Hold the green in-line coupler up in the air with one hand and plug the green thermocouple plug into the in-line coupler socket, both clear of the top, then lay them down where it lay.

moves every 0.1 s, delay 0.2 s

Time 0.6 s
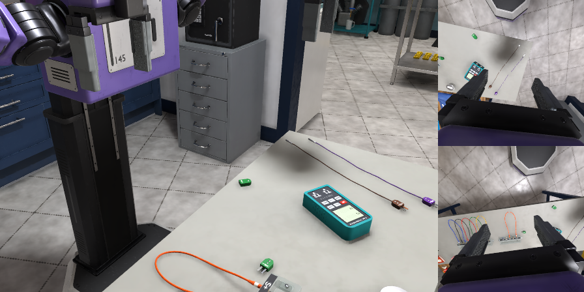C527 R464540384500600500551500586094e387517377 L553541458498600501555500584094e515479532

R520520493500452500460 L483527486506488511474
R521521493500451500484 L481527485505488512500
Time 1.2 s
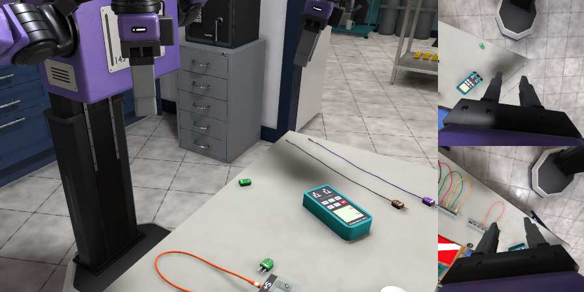C527 R474550381499600501471499596042e393516376 L544554451477597509536500593038e517485520

R523521492500451499500 L479526483503489513500
R523521493499451499500 L479526483503488513500
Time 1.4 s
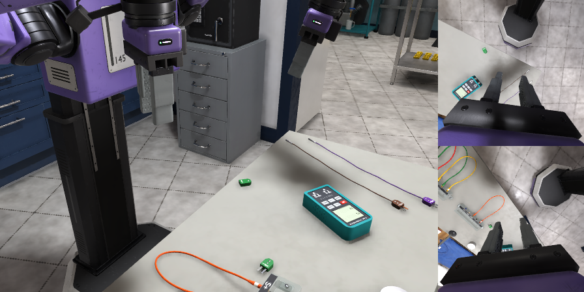C527 R478554380499600501443499582038e396515375 L541558448470595509530500595038e518489516

R524521493499451499500 L480526483502488513500
R524521493500451499500 L480526482501488513500
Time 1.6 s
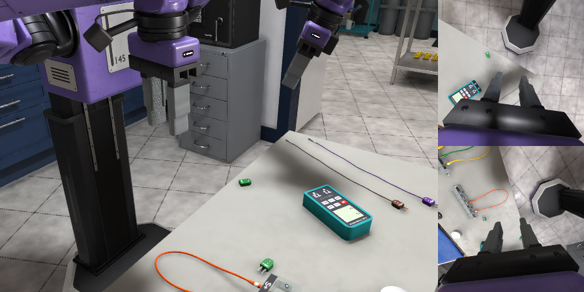C527 R481557379499600501426499568038e399515375 L538562446464593510525500597038e520492513

R524521493500450500500 L480526482501488513500
R523521493500450500500 L480526482501488513500
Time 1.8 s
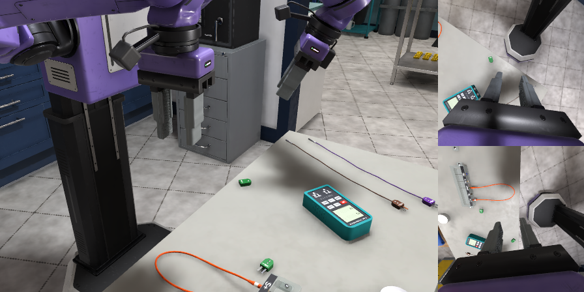C527 R486561377500600500406500535038e402515375 L533568442454588508516500599038e521496510

R523521493500450499500 L481525482500488513500
R523521493500451499500 L482525483500488514500
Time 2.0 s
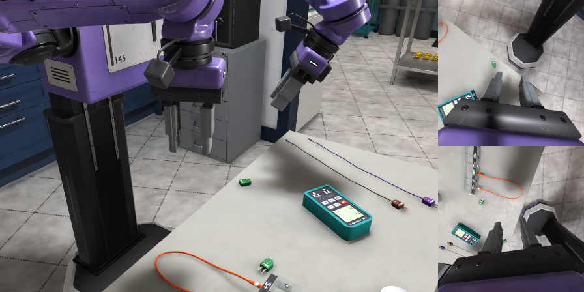C527 R491565376499600500400499505038e406515375 L530572439447584505509500600038e523500508

R523521493500451499500 L482525483499487514500
R523521493499450499500 L483526483499487514500
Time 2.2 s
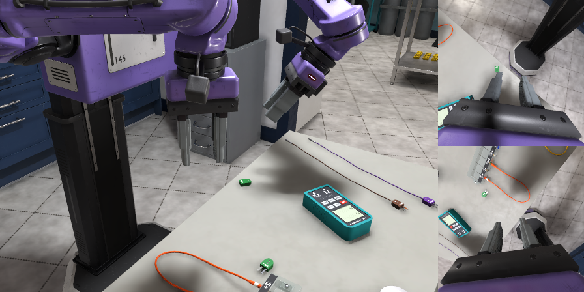C527 R495569375499600500403500475038e410515375 L526577435440580501501500600038e524504507

R523521493499450499500e522508502 L484526483498487514500
R522521493500450499500 L484527484498488513500
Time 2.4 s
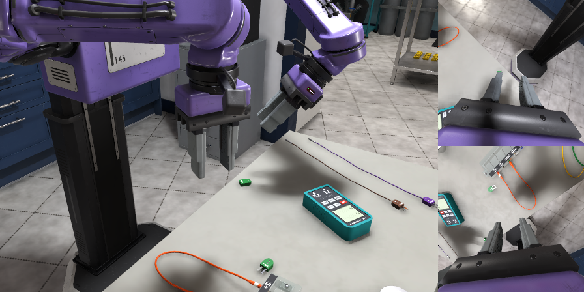C527 R499573373499600500415500447038e414515376 L523581432433574496493500600038e526509505

R521521494500450500500 L485528484497488512500
R520520494500450500500 L487530486498491509500
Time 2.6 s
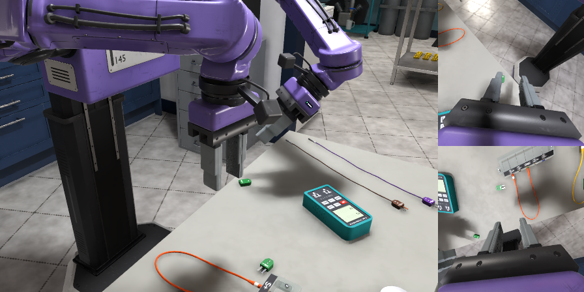C527 R503577372500600500435500424038e418516376 L520586429427568490486500599038e527513505

R519520494500450499500 L490530489498494506500
R519520494500449499500 L493526493499497503500
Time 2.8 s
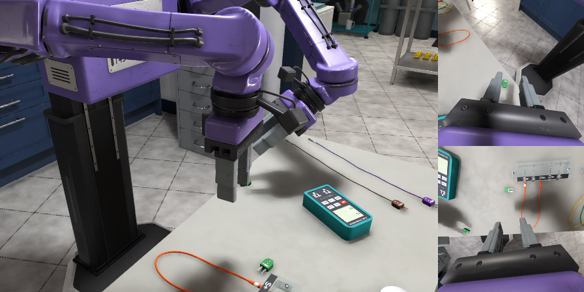C527 R506580371500600500454500411038e422518377 L518590427424564485481500598038e529518504

R518520494500449499500 L496520496
R518522495500449500500 L499512499
